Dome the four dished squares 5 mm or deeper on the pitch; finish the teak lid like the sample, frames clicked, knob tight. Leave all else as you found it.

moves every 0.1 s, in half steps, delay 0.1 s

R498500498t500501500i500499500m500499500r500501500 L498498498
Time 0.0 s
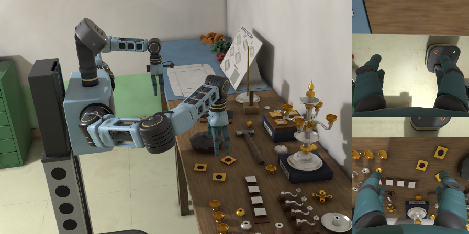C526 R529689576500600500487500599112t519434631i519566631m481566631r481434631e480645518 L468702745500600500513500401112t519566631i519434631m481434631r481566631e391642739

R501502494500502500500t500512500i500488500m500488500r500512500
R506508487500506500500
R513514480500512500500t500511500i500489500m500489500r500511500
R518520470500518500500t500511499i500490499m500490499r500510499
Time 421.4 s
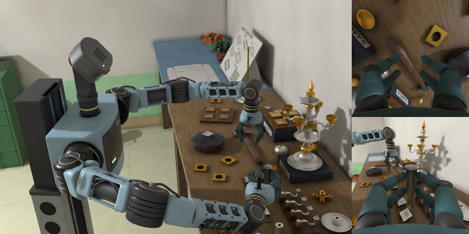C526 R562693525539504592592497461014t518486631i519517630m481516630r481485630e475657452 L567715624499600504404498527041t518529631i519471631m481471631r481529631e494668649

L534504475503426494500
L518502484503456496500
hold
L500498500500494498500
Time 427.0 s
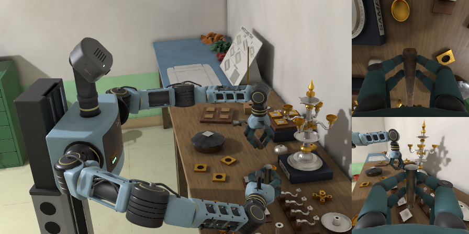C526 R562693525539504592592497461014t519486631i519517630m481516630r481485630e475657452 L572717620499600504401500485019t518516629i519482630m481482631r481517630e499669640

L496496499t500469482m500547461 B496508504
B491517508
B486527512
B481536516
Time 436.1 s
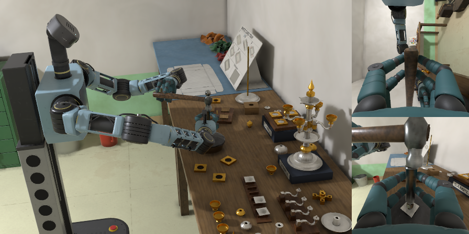C526 R524703652513503599599498487014t519486631i519517630m481516630r481485630e458664562 L476679673466501406502600501019t518518630i519483630m481485630r481519631e421699738

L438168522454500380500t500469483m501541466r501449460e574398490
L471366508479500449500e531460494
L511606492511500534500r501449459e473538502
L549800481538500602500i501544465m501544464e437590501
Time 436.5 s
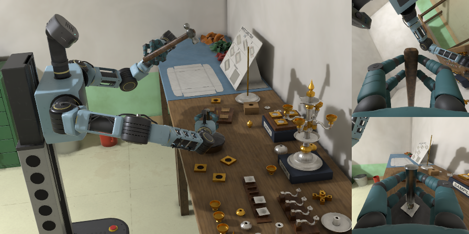C526 R523703652513503599599497487014t519486631i519517630m481516630r481485630e458664562 L468639675467502405548587485019t518518631i519484629m481484630r481519631e429687738

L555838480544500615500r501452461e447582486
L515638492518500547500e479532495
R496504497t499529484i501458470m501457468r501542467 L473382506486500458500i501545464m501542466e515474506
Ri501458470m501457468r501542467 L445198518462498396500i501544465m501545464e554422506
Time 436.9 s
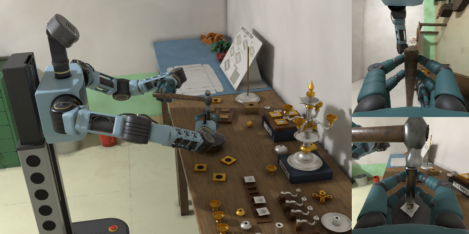C526 R523703652513503599599498487014t519486631i519517630m481516630r481485630e458664562 L475679673466501406502600500019t518518630i519483630m481485629r481519631e421699738

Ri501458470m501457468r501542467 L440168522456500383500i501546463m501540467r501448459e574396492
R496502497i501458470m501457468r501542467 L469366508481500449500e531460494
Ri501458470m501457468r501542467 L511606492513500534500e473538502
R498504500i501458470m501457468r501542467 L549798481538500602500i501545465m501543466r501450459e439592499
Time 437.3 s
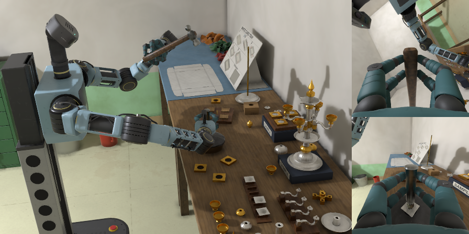C526 R523703652513502599599497487014t518486631i519517630m481516631r481486630e458664562 L468639676468502405548587486019t518518630i519483630m481485629r481519631e429687738

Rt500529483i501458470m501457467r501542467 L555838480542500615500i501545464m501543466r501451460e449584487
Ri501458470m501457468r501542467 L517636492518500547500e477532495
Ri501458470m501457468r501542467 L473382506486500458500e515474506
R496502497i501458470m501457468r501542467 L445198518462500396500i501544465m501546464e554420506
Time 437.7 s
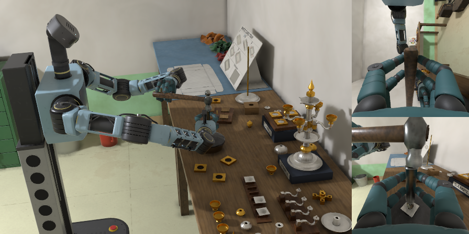C526 R523703652513503599599498487014t518486631i519517630m481516630r481485630e458664562 L476679673466501406502600501019t518518630i519482630m481484629r481519631e421700738

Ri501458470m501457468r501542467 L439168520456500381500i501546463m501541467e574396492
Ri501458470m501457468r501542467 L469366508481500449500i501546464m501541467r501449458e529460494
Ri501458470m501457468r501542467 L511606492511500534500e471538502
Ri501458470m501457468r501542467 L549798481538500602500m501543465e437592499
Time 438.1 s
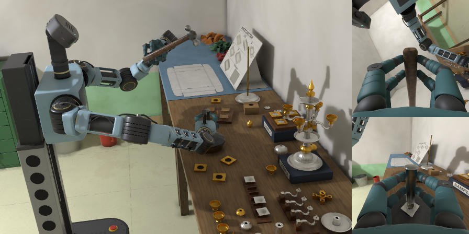C526 R523703652513502599599497487014t518486631i519517630m481516631r481485630e458664562 L468639676468503405547587486019t518518630i519483630m481484630r481519631e429686738

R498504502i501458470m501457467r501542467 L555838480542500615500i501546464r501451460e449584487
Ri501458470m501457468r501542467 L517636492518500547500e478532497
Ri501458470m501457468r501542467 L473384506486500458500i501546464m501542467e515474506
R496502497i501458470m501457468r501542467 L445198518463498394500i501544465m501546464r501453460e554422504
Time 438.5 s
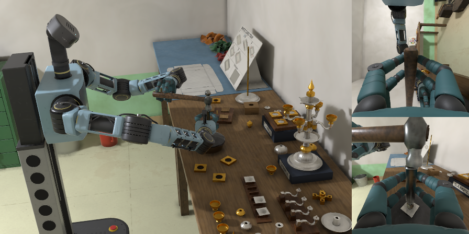C526 R523703652513503599599498487014t518486631i519517630m481516630r481485630e458664562 L476679673466501406501600501019t518518630i519482630m481484629r481519631e421699738

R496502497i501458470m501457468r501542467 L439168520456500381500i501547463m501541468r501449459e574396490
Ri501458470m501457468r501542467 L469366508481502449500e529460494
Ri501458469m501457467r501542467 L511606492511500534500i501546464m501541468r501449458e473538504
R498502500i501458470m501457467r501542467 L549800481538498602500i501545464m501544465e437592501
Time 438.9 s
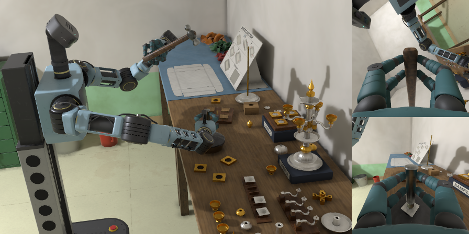C526 R523703652513503599599497487014t518486631i519517630m481516631r481486630e458664562 L468639675467503406547587486019t518518630i519483630m481484630r481519631e430686738

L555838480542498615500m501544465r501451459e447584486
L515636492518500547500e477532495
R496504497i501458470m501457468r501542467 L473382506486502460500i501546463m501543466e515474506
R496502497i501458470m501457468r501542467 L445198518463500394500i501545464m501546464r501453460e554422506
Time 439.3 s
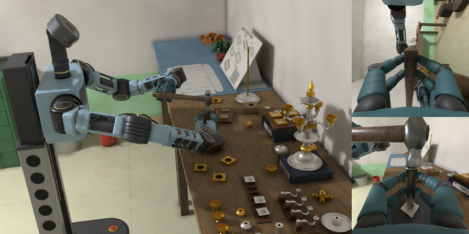C526 R523703652513503599599498487014t518486631i519517630m481516630r481485630e458664562 L476679673467502406501600501019t518517630i519482630m481484630r481518631e421699738

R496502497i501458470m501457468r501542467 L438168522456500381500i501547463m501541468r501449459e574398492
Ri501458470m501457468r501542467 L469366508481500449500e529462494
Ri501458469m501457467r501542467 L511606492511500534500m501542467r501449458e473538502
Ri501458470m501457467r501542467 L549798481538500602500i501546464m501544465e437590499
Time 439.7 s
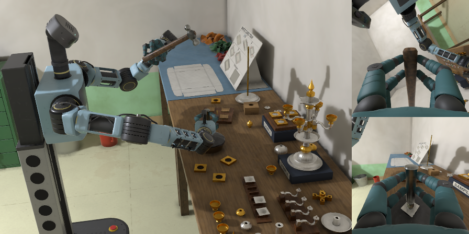C526 R523703652513502599599497487014t518486631i519517630m481516631r481486630e458664562 L468639676468503405547587486019t518517630i519482630m481484630r481518631e429687738

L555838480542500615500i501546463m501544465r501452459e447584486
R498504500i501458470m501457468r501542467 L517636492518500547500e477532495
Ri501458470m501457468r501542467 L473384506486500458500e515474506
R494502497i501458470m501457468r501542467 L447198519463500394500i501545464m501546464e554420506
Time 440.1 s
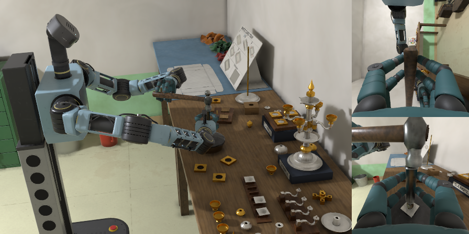C526 R523703652513503599599498487014t518486631i519517630m481516630r481485630e458664562 L475679673466502406501600501019t518517630i519482630m481484630r481518630e421699738

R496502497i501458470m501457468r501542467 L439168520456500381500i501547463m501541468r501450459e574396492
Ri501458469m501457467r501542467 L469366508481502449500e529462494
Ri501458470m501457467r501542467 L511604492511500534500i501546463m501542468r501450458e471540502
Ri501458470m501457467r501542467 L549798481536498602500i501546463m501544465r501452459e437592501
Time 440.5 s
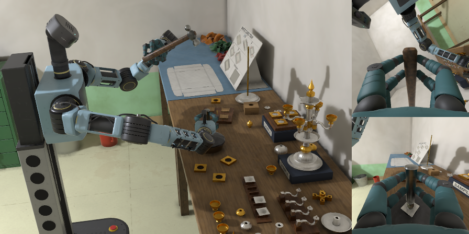C526 R523703652513502599599497487014t518486631i519517630m481516631r481485630e458664562 L468639676467503406547587486019t518517630i519482630m481484630r481518630e430686738

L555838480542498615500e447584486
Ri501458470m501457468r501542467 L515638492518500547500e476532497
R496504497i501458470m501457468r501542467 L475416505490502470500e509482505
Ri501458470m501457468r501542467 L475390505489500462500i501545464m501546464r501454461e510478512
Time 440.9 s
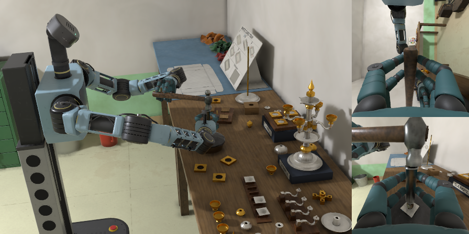C526 R523703652513503599599498487014t518486631i519517630m481516630r481485630e458664562 L475679673467502406501600501019t518517630i519482630m481484630r481518630e421699738

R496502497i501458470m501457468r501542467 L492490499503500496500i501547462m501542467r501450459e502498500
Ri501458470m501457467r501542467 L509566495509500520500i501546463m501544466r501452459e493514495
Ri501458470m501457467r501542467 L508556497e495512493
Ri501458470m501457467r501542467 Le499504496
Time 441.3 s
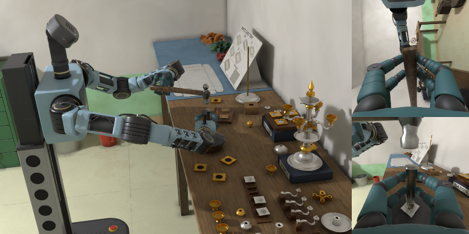C526 R523703652513502599599497487014t518486631i519517630m481516630r481485630e458664562 L474675674467503406505600502019t519517630i519482630m481485630r481519630e421698739

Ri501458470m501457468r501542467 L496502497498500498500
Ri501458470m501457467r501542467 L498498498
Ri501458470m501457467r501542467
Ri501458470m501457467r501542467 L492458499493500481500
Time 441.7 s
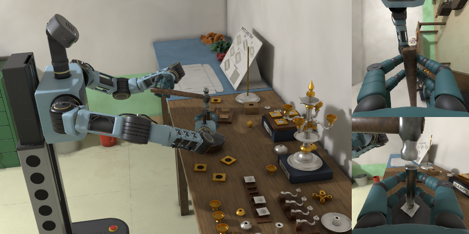C526 R523703652513503599599497487014t518486631i519517630m481516630r481485630e458664562 L474676673466503406504600502019t519517630i519482630m481485630r481519630e421698739

R496504499i501458470m501457467r501542467 L480386499484500457500e520476501
Ri501458470m501457467r501542467 L465298503470500425500e540450500
Ri501458470m501457467r501542467 L452222511460500395500e566412489
R496502497i501458470m501457467r501542467 L464304509470500425500
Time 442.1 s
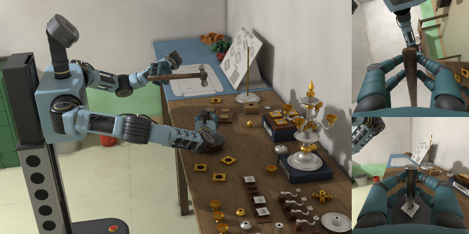C526 R523703652513503599599497487014t518486631i519517630m481516630r481485630e458664562 L471655674467502406529596493019t519517630i519482630m481485630r481519630e424695739

Ri501458470m501457467r501542467 L498512498498500500500
Ri501458470m501457467r501542467 L539728481525500578500e447578503
R500504500i501458470m501457467r501542467 L564856475541500623500e441596490
Ri501458470m501457467r501542467 L539754483
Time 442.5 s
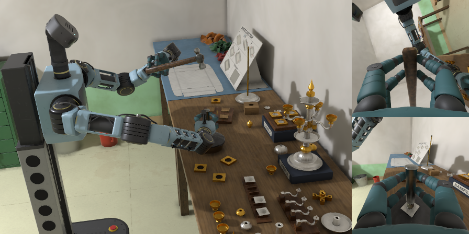C526 R523703652513502599599497487014t518486631i519517630m481516630r481485630e458664562 L473659673467501405525596493019t519517630i519482630m481484630r481519630e426692738

Ri501458469m501457467r501542467 L492508499502500502500
L453276516475498420500e533446511
Rt499529484i501458469m501457467r501542467 L436152523459498375500i501547462m501545465r501453460e570396502
R496502497i501458469m501457467r501542467 L449252517469500409500i501547462m501542467r501450459
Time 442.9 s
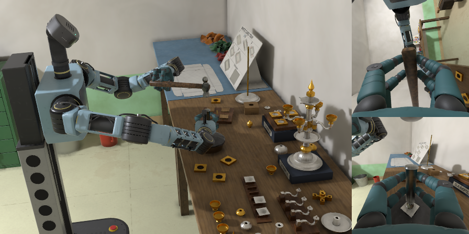C526 R523703652513503599599498487014t519486631i519517630m481516630r481485630e458664562 L473659673467501405523597493019t519516630i519481630m481485630r481520630e423697738

Ri501458470m501457467r501542467 L490488501497502493500
Ri501458470m501457467r501542467 L535716483524500574500i501547462m501544465r501452459e451572501
R500504500 L564852475541500621500e441596488
L539754483i501547462m501544465r501452460
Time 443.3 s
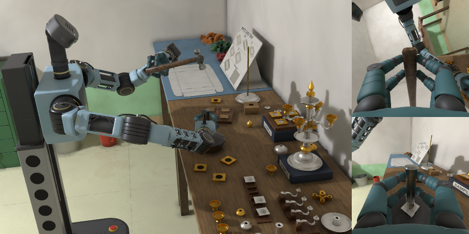C526 R523703652513502599599497487014t518486631i519517630m481516630r481485630e458665562 L473659673467502406525597493019t519516630i519481630m481484630r481518630e426692738

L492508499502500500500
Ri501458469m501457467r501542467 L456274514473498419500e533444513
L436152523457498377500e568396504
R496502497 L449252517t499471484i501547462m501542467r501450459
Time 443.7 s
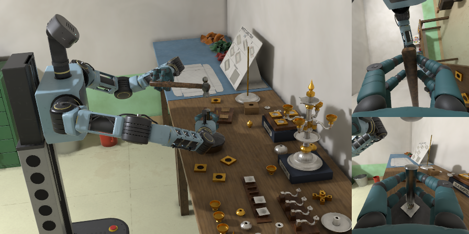C526 R523703652513503599599498487014t518486631i519517630m481516630r481485630e458664562 L473659673467501406523597493019t519517630i519482630m481485630r481520630e423697738

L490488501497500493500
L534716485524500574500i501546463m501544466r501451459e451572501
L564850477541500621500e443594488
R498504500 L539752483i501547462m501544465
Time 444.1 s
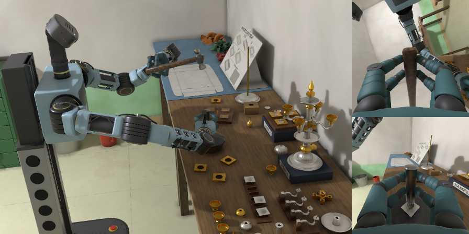C526 R523703652513502599599497487014t518486631i519517630m481516630r481485630e458665563 L473659673468501405525597493019t518517630i519482630m481484630r481518630e426692738

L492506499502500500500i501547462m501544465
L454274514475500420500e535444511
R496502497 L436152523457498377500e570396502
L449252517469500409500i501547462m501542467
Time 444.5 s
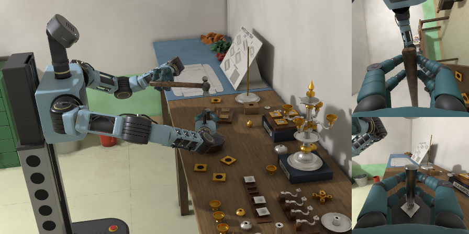C526 R523703652513503599599498487014t518486631i519517630m481516631r481485630e458664562 L473659673467501406523597493019t518517630i519482630m481485630r481520631e423697738

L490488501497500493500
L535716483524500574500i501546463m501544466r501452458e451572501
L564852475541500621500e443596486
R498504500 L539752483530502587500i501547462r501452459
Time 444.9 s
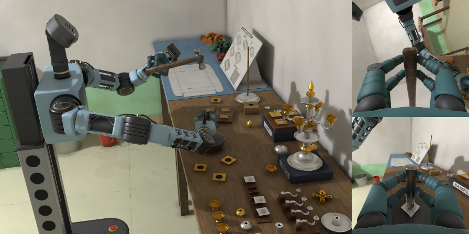C526 R523703652513502599599497487014t518486631i519517630m481516630r481485630e458665563 L473659673467501405524597493019t518517630i519482630m481484630r481518630e426692738

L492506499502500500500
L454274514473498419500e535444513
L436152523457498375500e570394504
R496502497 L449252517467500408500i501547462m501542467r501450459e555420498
